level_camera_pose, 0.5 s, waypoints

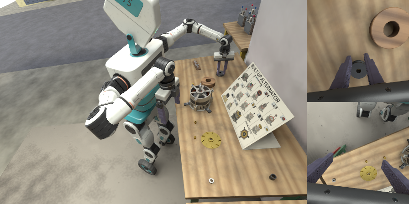R -15 610 525, 0 100 0, 53 0 85, 128. L 391 827 1046, 0 100 0, -99 0 15, 32. Base. Camera 887, -12 71 70, 99 16 0
R496653381500600500553500585128 L598707511500600500401500515032 B500500500

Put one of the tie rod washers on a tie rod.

B490500521
